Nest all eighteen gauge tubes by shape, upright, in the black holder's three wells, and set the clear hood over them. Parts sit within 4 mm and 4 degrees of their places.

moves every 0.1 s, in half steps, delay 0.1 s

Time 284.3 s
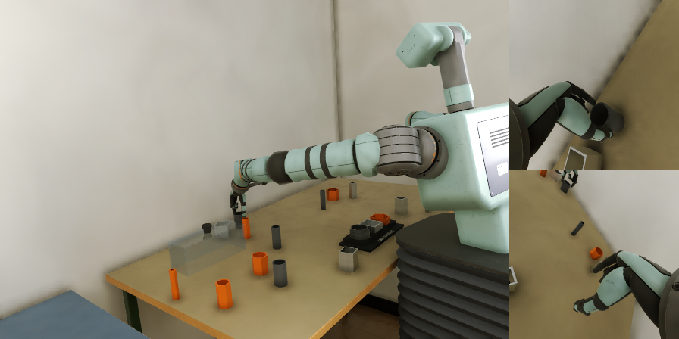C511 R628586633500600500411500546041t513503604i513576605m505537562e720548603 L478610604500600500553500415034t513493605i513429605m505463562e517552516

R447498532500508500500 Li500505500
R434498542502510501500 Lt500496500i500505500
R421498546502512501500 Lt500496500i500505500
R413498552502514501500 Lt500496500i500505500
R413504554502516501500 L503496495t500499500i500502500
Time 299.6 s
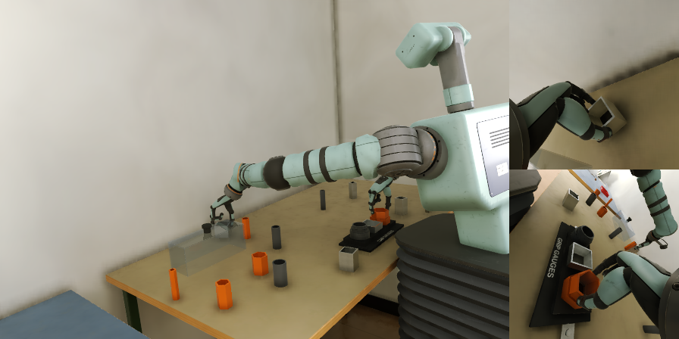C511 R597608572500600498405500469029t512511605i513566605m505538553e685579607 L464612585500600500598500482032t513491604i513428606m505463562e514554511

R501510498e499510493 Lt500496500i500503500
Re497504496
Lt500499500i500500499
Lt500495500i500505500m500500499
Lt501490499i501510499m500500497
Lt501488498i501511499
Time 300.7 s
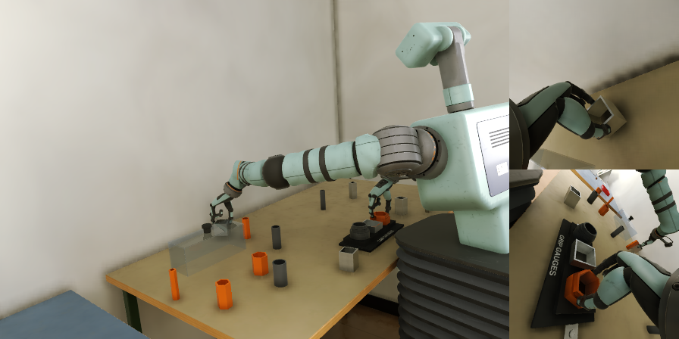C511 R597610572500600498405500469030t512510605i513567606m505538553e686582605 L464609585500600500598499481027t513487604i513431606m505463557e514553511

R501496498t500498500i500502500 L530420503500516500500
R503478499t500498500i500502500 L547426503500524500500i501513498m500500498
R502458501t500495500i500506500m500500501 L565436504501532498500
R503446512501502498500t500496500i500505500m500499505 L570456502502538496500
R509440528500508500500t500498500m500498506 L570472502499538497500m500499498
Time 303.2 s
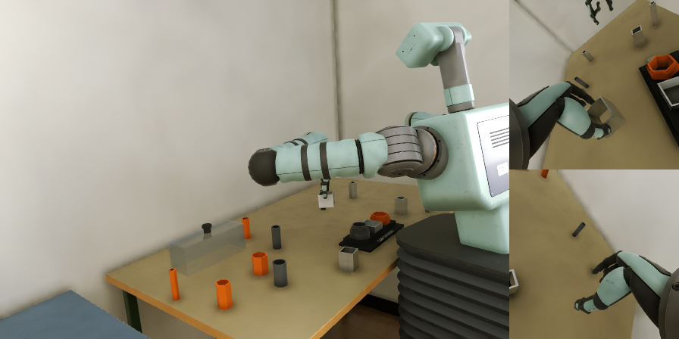C511 R627587632500600500411500546038t512505605i513573605m505536562e719550604 L556589572503600494470495405028t513487604i513432605m505462553e505546491

L593498462498538499500
R501496498 L591498461498538499500
L585504461496534498500
L574512464497528496500
L551520476499520497500t499487498
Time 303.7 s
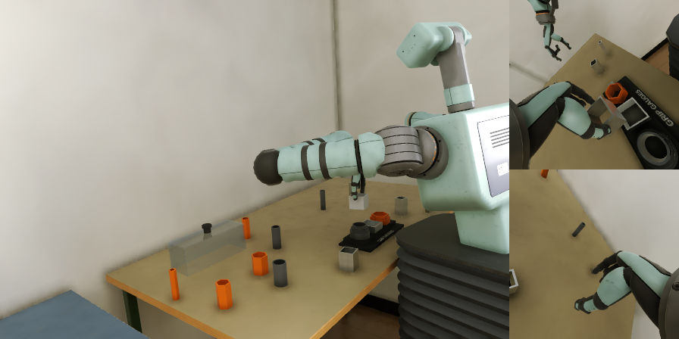C511 R627586632500600500411500546038t512505605i513573605m505536562e719550604 L580590562500600491440493420028t513487604i513432605m505462553e508548501

L531524486500512500500
L515524492500506500500
L505518494
L502514496
L499512497
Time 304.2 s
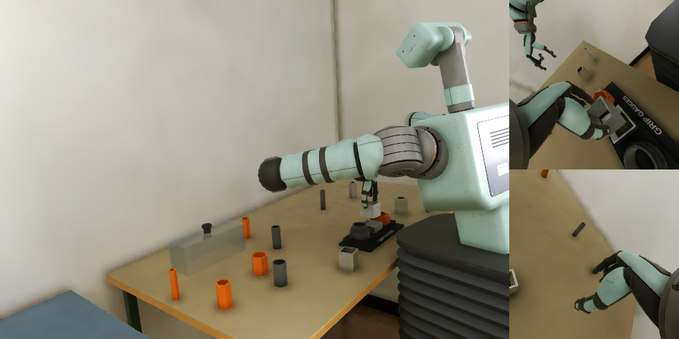C511 R627587632500600500411500546038t512505605i513573605m505536562e719550604 L586597560500600490434493426027t511487604i513431605m505462553e511554504

L499504497t502487498
hold
hold
L501498498
hold
hold
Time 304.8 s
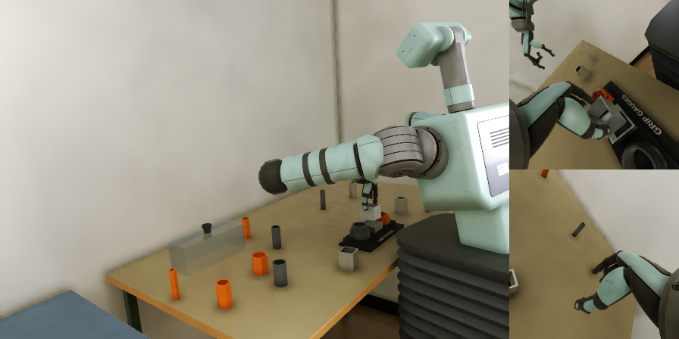C511 R627587632500600500411500546038t512505605i513573605m505536562e719550604 L586598560500600490434493426027t512487604i513431605m505462553e511555504

R500496496
hold
R499496497
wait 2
L497500492
L496502489498500499500
L497504492
L499506497
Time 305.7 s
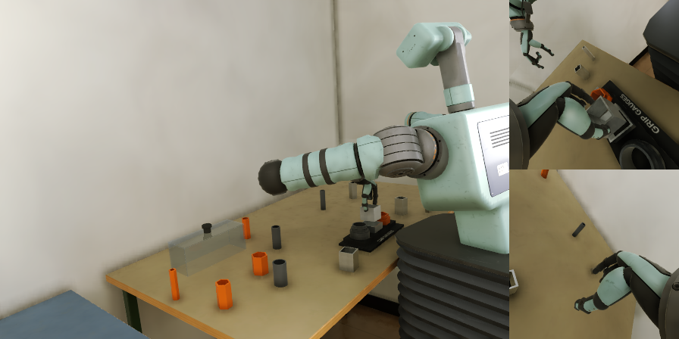C511 R627586632500600500411500546038t512505605i513573605m505536562e719550604 L586599559500599490434492426027t512487604i513431605m505462553e510555503

L499504497
L499502497
L501502498
L501504498
L500502500
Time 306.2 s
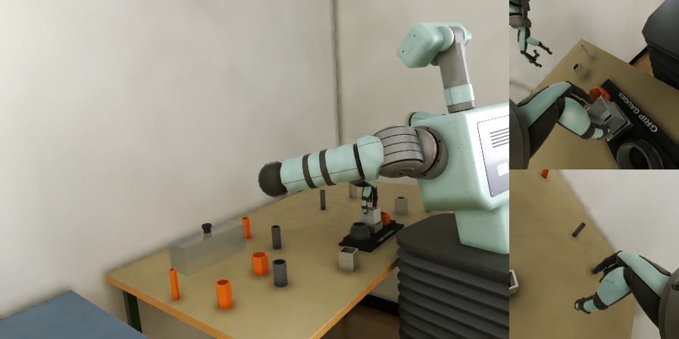C511 R627586632500600500411500546038t512505605i513573605m505536562e719550604 L586601558500599489434492426027t512487604i513431605m505462553e511557503

L499502502503500499500
L500504496511500501500
L502504487519500502500
L501502489515500501500
hold
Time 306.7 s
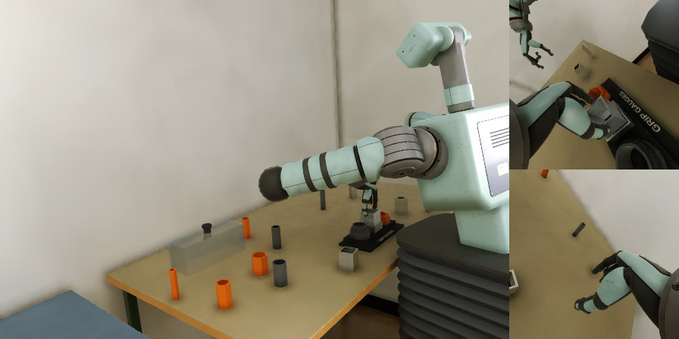C511 R627586632500600500411500546038t512505605i513573605m505536562e719550604 L586603558500600497434498425027t512487604i513431605m505462553e510560500

hold
hold
L501508498
L502518496
L500524496
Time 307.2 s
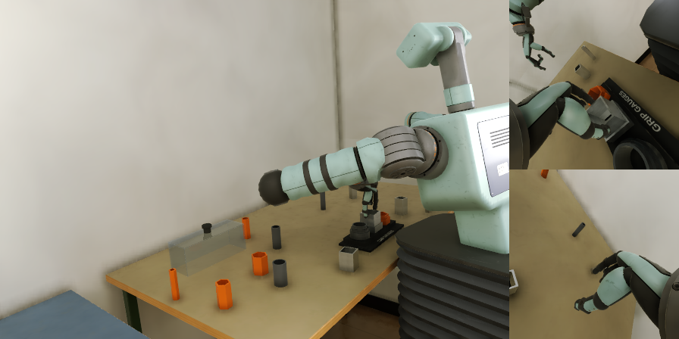C511 R627586632500600500411500546038t512505605i513573605m505536562e719550604 L586604558500600499434499425027t512487604i513431605m505462553e510562498

L499524497
L499518497
L501510498
hold
hold
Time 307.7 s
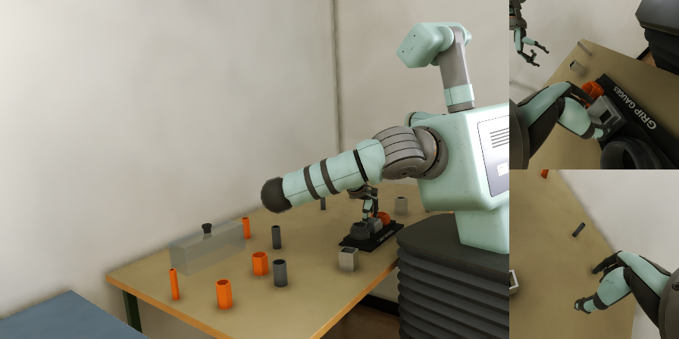C511 R627586632500600500411500546038t512505605i513573605m505536562e719550604 L586610558500600499434499425027t512487604i513432605m505462553e511566497

L499500497t502490499i501509500
Lt500497500i500503500
Lt500501500i500499500
L501498498t500501500i500499500
L501484498t500502500i500498500
L501466498t500502500i500497500
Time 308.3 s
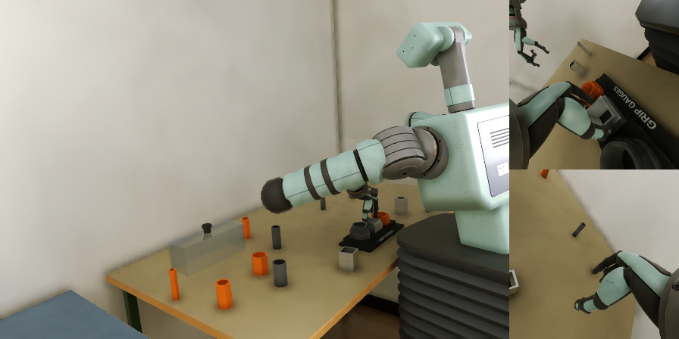C511 R627586632500600500411500546038t512505605i513573605m505536562e719550604 L586610558500600499434500425030t512489605i513431605m505462553e511566497

L501454498t500506500i500495500m500500501
L499452497i500497500m500501505
L499468497m500502506
L501488498m500501506
Lm500500505
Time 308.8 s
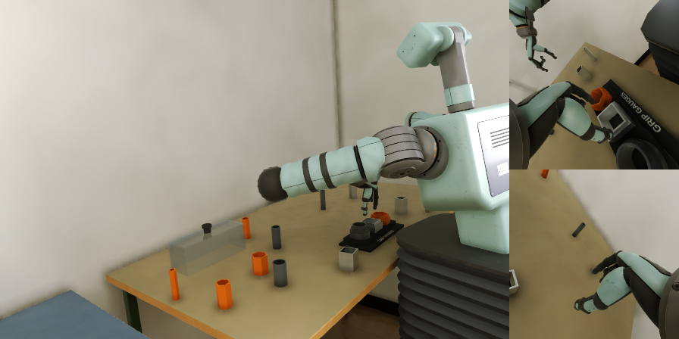C511 R627586632500600500411500546038t512505605i513573605m505536562e719550604 L586601558500600499434499425037t512494605i513426605m505463557e510559499

hold
Lm500500503
hold
L499498497m500500501
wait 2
L499496497
B495494505
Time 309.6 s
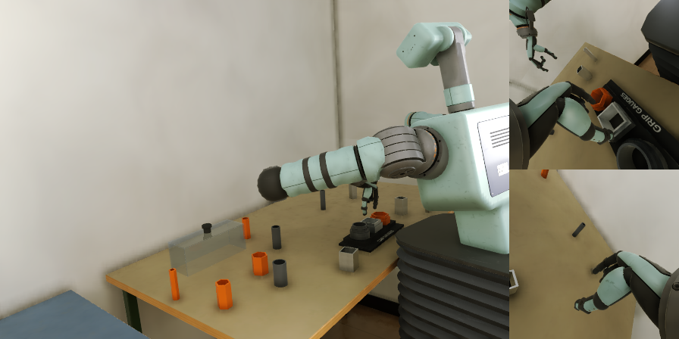C511 R627586632500600500411500546038t512505605i513573605m505536562e719550604 L586600558500600499434499425038t513495605i513426605m505464563e510559499

B486485514
B477475523
B470466531
B464460536
B462457538
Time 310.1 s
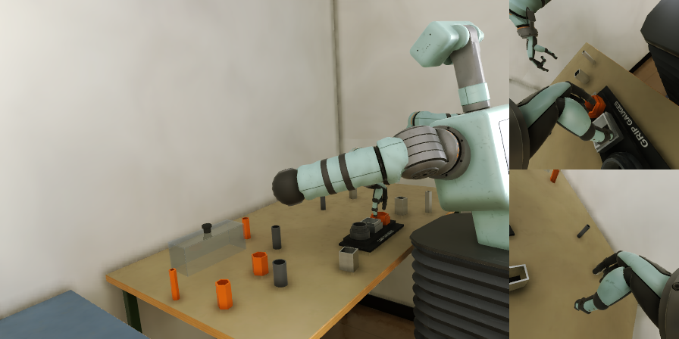C511 R631586629500600500408500540038t512505605i513573605m505536562e725550607 L594600552500600500439500421038t513495605i513426605m505464563e523558489

B463458538
B466461536
L496500500500498500500 B471467530
B479476521
B488487512
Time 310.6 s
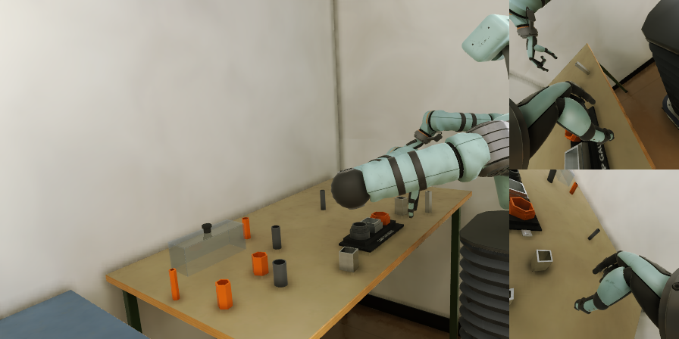C511 R642586625500600500404500527038t512505605i513573605m505536562e737551616 L616600544500600499451499413038t513495605i513426605m505464563e554559471

hold
hold
hold
hold
hold
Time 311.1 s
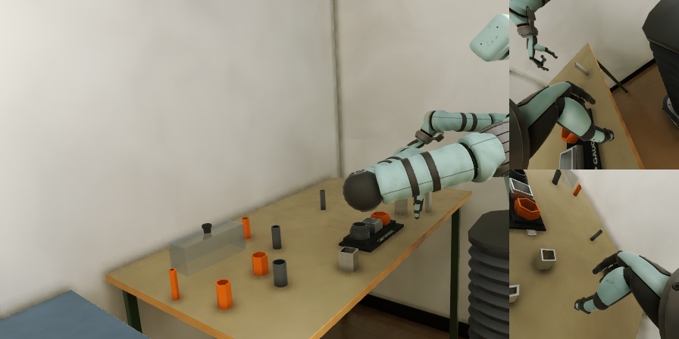C511 R642587624501600500403500525038t512505605i513573605m505536562e738551617 L618601543500600499453499412038t513495605i513426605m505464563e558559468

hold
hold
hold
hold
hold
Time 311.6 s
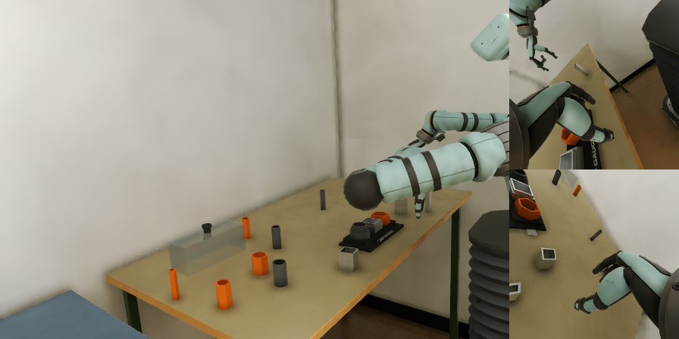C511 R643586625500600500403500525038t512505605i513573605m505536562e739550617 L619600543500600499453499412038t513495605i513426605m505464563e558559468

L481496493i500501500
L459496489t500495500i500506500m500500499
L440498483500502500500t500499500i500502500m500499500
L425500476500504500500t500497500i500504500m500500499
L414498471t500501500i500498500m500500501
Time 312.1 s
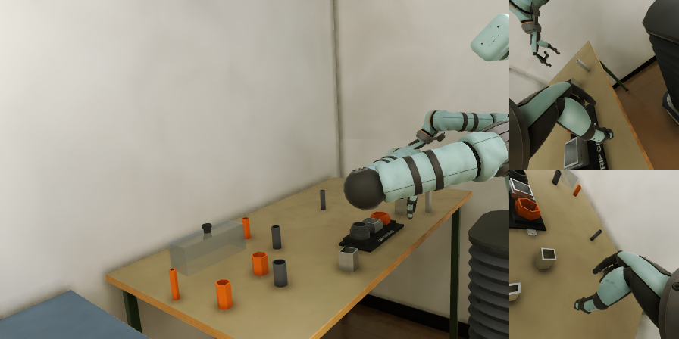C511 R643586625500600500403500525038t512505605i513573605m505536562e739550617 L611600541500600499452499412034t513493605i513430605m505463562e557556461

L408498465500504500500
L407498458t500501500
L408498452500504500500
L410496447
L415498442500504500500
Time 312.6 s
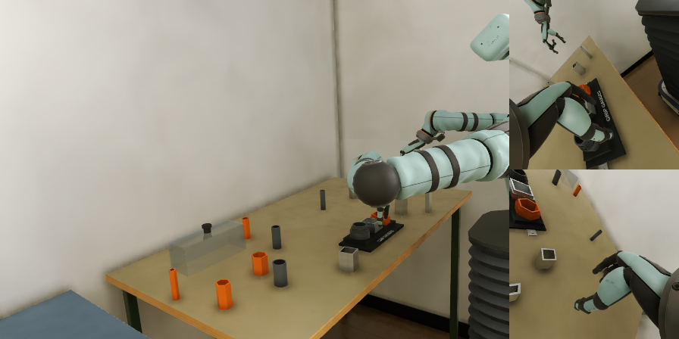C511 R643586624500600500403500525038t512505605i513573605m505536562e739550617 L585600530500600500449500414035t512494605i513428605m505463563e558548440

L420498436499506502500
L423498433
L428498428500504500500
L435500427500504500500
L453504445
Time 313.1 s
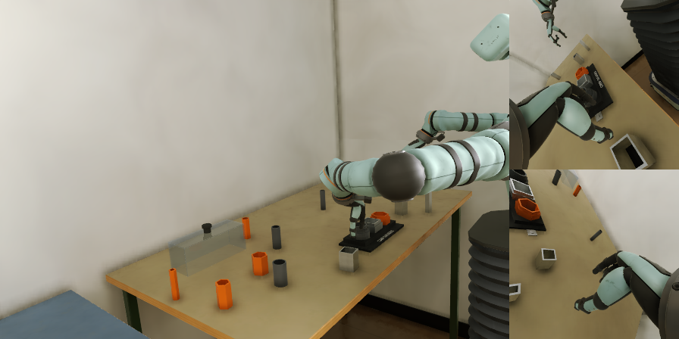C511 R643586624500600500403500525038t512505605i513573605m505536562e739550617 L563600512501600500446501416035t512494605i513428605m505463563e564541425

L474510466499502502500
L489510481
L497508492
L501506498
L501508498
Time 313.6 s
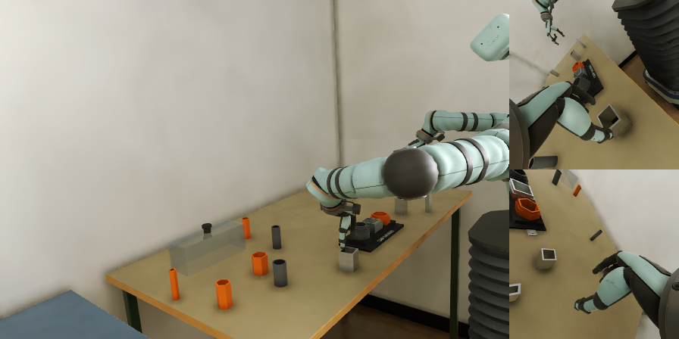C511 R643586624500600500403500525038t512505605i513573605m505536562e739550617 L555603504500600500445500417035t512494605i513428605m505463563e566539421

hold
hold
hold
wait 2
L504496500
hold
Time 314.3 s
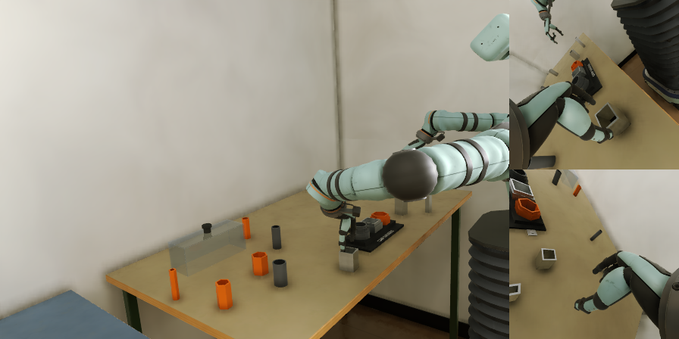C511 R643586624500600500403500525038t512505605i513573605m505536562e739550617 L555604503500600500445500417035t512494605i513428605m505463563e566540421

hold
hold
L502514501t500499500i500501500m500500499
L502528501t500495500i500506500
L503524499t500498500i500502500
